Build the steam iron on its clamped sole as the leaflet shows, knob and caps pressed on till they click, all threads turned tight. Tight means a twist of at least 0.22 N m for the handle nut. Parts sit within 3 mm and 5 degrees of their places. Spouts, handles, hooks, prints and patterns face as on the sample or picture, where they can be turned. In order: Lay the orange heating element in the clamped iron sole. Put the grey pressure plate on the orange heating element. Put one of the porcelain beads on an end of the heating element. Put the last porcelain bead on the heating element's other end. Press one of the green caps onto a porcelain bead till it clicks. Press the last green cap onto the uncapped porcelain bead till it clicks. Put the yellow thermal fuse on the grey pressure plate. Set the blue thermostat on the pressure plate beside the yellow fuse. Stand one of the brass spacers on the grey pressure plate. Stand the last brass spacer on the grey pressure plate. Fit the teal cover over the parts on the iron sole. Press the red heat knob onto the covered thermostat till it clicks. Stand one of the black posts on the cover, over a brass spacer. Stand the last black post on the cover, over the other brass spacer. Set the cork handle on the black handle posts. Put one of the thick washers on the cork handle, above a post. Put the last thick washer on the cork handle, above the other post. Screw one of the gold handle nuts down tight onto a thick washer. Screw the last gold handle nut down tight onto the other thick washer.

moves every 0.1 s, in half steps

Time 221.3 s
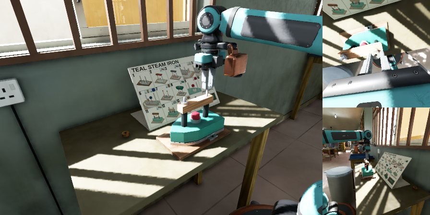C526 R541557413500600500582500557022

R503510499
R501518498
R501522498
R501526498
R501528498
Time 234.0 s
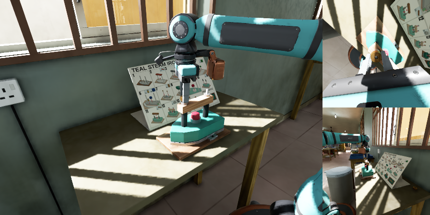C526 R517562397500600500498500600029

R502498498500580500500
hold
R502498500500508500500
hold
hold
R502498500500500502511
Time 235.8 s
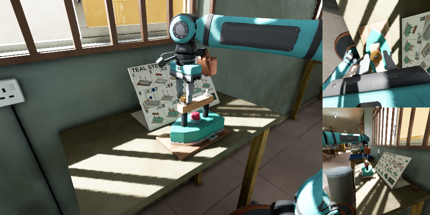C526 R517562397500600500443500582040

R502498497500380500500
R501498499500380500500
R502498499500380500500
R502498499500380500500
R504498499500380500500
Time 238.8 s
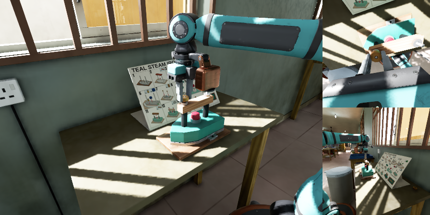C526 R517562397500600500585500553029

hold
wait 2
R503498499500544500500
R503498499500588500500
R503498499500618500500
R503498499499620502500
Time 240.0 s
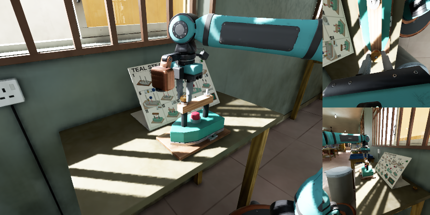C526 R517562397500600500564500423029

R501500498502620501500
R503500499502620501500
R503500499500620500500
R502500500500620500500
R502500500502620500500
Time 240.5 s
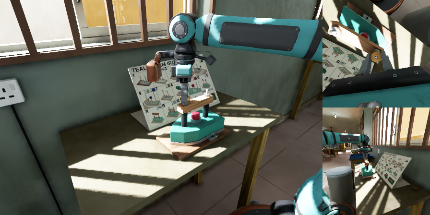C526 R517562397500600499472499404029

R502500499502620499500
R502500499502620499500
R502500499500620500500
R501500498500620500500
R503500499501620498500
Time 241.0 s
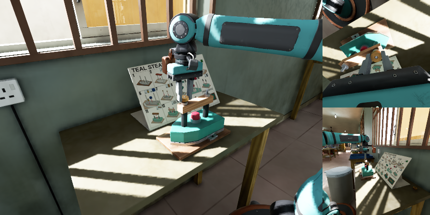C526 R517562397500600499405500470029

R503500499500620500500
R502500500500620500500
R502500500500620500500
R502500499500620500500
R502500499500620500500
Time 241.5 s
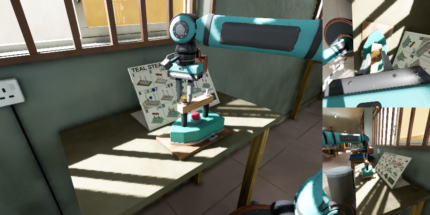C526 R517562397500600500422500563029

R502502499500620500500
R503502500500620500500
R503502499500620500500
R503502499500612500500
R502502498500576500500
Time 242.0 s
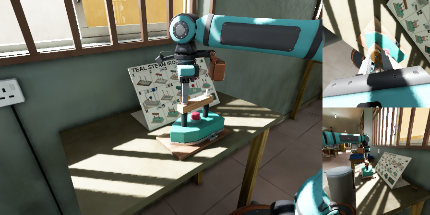C526 R517562397500600500508500600029

R502502500500536500500
hold
hold
hold
R502502500500498500511
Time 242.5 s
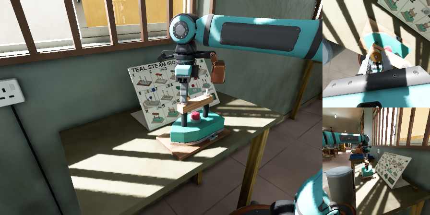C526 R517562397500600500524500597029

hold
hold
hold
hold
hold
R501496498500456500500
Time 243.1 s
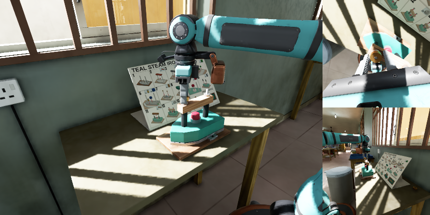C526 R517563397500600500523500597040

R501496498500412500500
R502498498500384500500
R502498498500380500500
R502498498500380500500
R503498499500380500500
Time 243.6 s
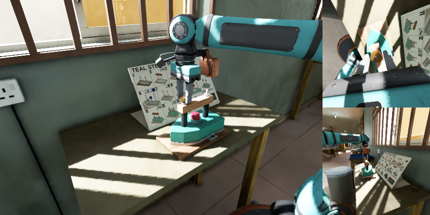C526 R517562397500600499443501582040

R503498499502380501500
R501498499501380501500
R502496499500380500500
R501498497500380500500
R502498498500380500500
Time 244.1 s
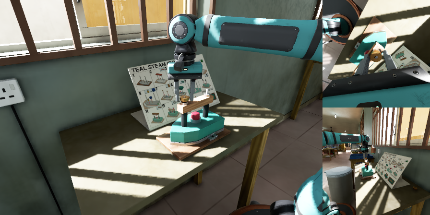C526 R517562397501600499400501498040

R502498498500380502500
R502498498500380502500
R503498499500380500500
R503498500500380500500
R501496499500380500500
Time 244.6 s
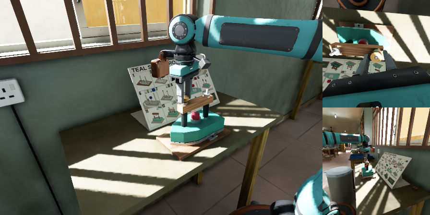C526 R517562397501600500446500416040

R502498499500380500500
R502498499500380500500
R502498500500382500500
R502496498500382502500
R502498498500380500500
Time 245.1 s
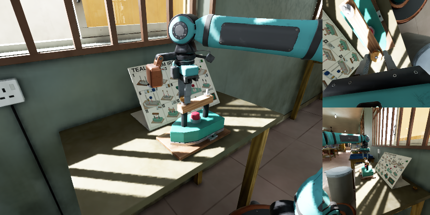C526 R517562397501600501530500405040

R503498499500380500500
R501498498498380499500
R501498499499380499500
R502498499500380500500
R502498499500380500500
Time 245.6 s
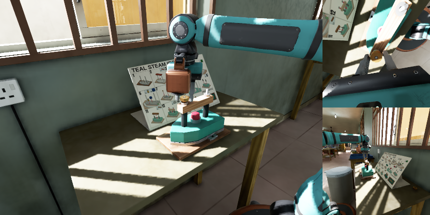C526 R517562397500600500598500482040

R502496498500380500500
R502498498500388500500
R502498498500424500500
R503498499500464500500
hold
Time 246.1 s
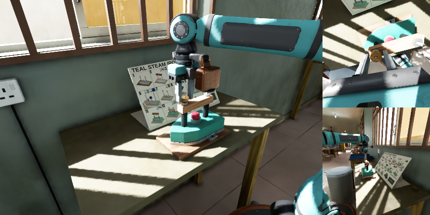C526 R517562397499600500586501551040

hold
hold
R501498498500502500460
hold
hold
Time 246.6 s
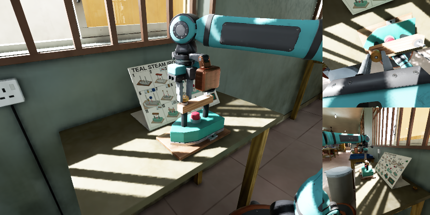C526 R517562397499600500585501552029

hold
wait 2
R503498499500542500500
R503498499500586500500
R503498499500616500500
R503498499500620500500
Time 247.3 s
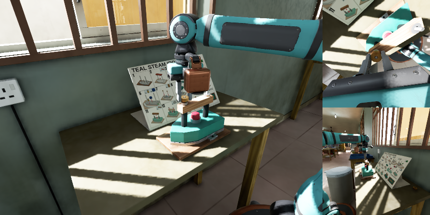C526 R517562397500600500599500511029

R502498498500620500500
R502498500500620500500
R502498499500620500500
R502498499500620500500
R502498499500620500500
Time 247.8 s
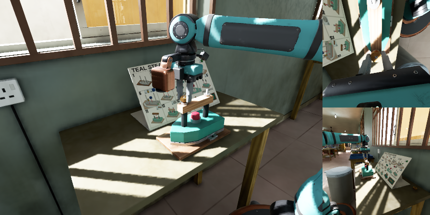C526 R517562397500600500564500423029

R501498498500620500500
R503498499500620500500
R503498499500620500500
R502498498500620500500
R502498500500620500500
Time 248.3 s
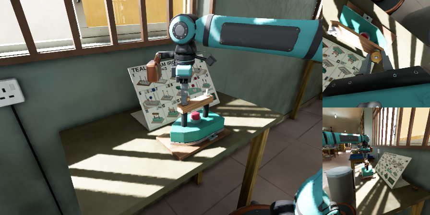C526 R517562397500600500472500404029

R502498499500620500500
R502498499500620500500
R502498499500620500500
R501498498500620500500
R503498499500620500500
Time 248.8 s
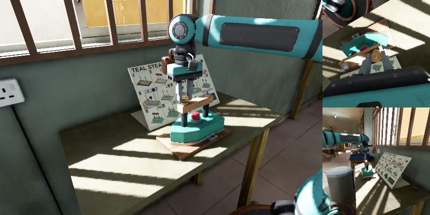C526 R517562397501600500405500470029

R503498499500620500500
R502498500500620500500
R502498500500620502500
R502498499501620502500
R502498499500620500500
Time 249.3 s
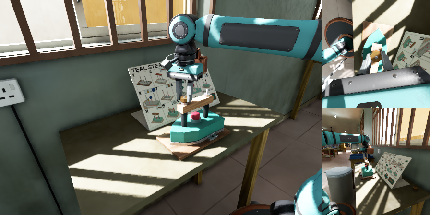C526 R517562397500600499422501563029

R502498499500620500500
R503498500502620501500
R503498499502620501500
R503498499500614500500
R502498500500578500500
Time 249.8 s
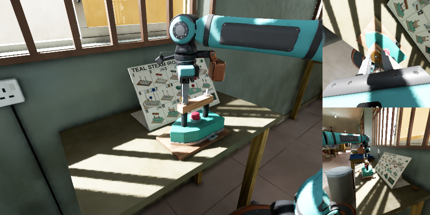C526 R517562397500600499508501600029

hold
R502498500
hold
hold
R502498500502500500511
hold
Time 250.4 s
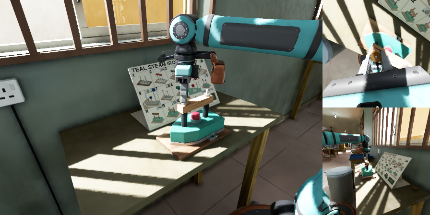C526 R517562397500600499523501597029

hold
hold
hold
hold
R501498498500456500500
R501498498500412500500
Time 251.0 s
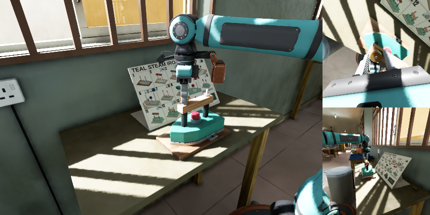C526 R517562397500600500508500600040

R502498498500384500500
R502498498500380500500
R502498498500380500500
R503498499500380500500
R503498499500380500500
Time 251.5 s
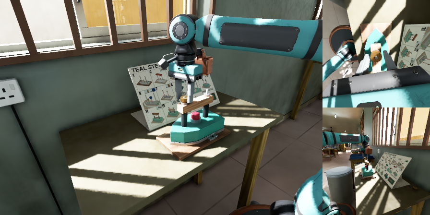C526 R517562397500600500428500570040

R501498499500380500500
R502498499501380502500
R501498497501380502500
R504496497500380502500
R502496498500380500500
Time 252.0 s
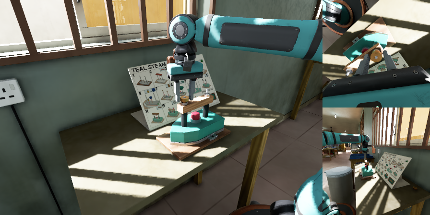C526 R517562397500600500402500479040

R502498498500380500500
R503498499500380500500
R503498499500380500500
R501498499500380500500
R502498499500380500500
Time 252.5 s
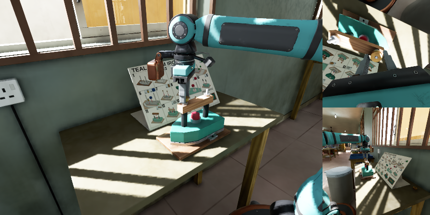C526 R517562397501600500463500407040

R502498499500380500500
R502498500500380502500
R502498498500380500500
R502498498500380500500
R501496498498380499500
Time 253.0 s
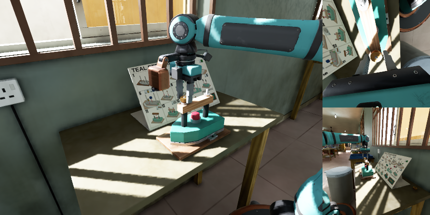C526 R517562397500600501565501424040

R501496498498380499500
R501498499500388500500
R502498499500424500500
hold
R502498499500492500500
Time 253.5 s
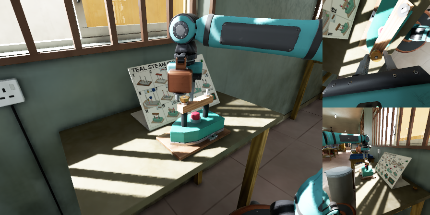C526 R517562397500600500597500477040

hold
hold
R501498498500502500460
hold
hold
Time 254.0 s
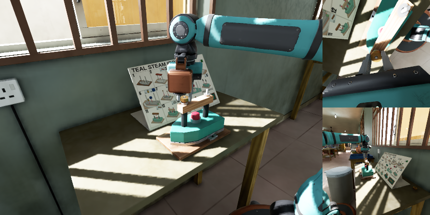C526 R517562397500600500597500477029

hold
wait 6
R501500498500544500500
R501500498500588500500
R501500497500618500500
R501500497500624500500
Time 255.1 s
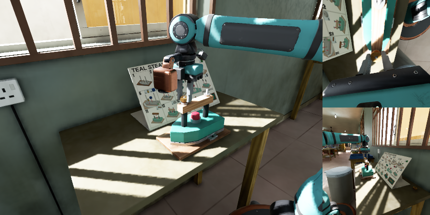C526 R517562397500600500577500437029

R500500497500624500500
R501500498500624500500
R501500498500624500500
R501500498500624500500
R500500498500624500500
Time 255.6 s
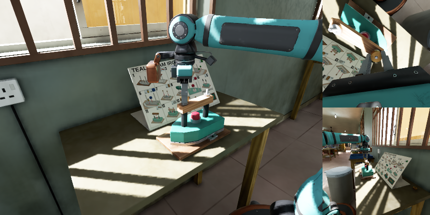C526 R517562397501600500487500401029

R502500498500622500500
R501500497500622500500
R501500497500624500500
R501500499500624500500
R501500498500616500500
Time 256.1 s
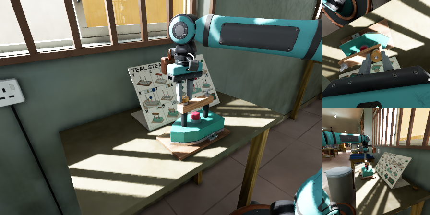C526 R517562397501600500405500467029

R501500498500578500500
R500500498500536500500
hold
hold
hold
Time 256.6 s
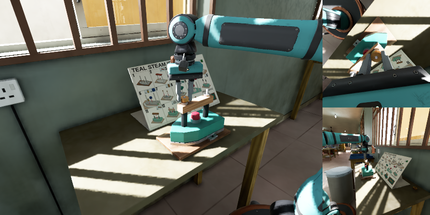C526 R517562397501600499400501492029

R502500498500540500500
R502500498500580500500
R502500498500608500500
R502500500500612500500
R502500499500612500500
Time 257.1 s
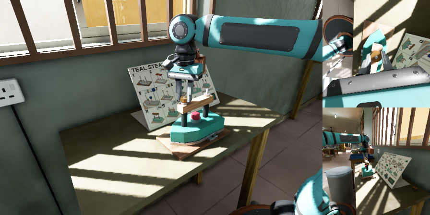C526 R517562397500600499418501557029

R502500499500612500500
R502500499500612500500
R501500498500612500500
R503500499500612500500
R503500499500604500500
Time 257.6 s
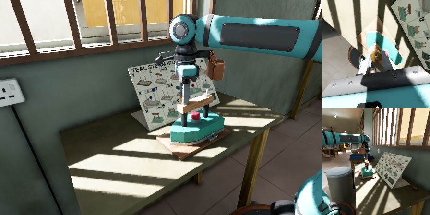C526 R517562397500600499495501600029

R502500498500572500500
hold
hold
hold
R502500498500500500511
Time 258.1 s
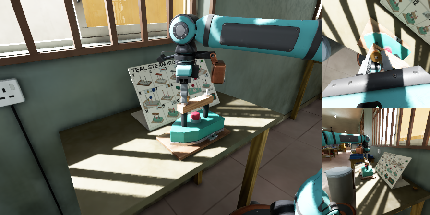C526 R517562397500600500518501598029

hold
hold
hold
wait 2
R502498500502456500500
R502498500502412500500
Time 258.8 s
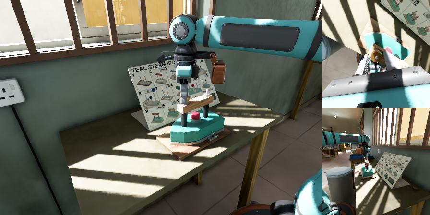C526 R517563397500600500511500599040

R502498498500384500500
R502496498500380500500
R502496499500380500500
R503498499500380500500
R502498497500380500500
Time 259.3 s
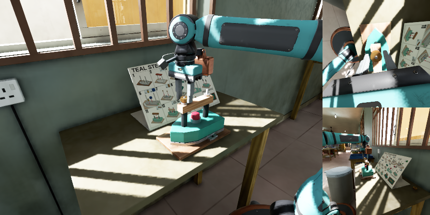C526 R517563397500600499425501566040

R502498499501380502500
R502498499501380502500
R502498499501380502500
R502498498500380500500
R502498498500380500500
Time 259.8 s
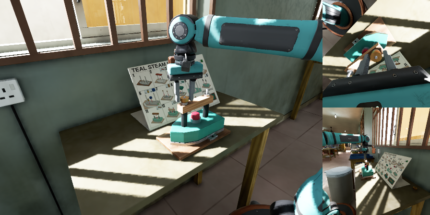C526 R517563397500600500401500484040

R502498499500380500500
R503498499500380500500
R501496498500380500500
R502496499500388500500
R502498499501424502500
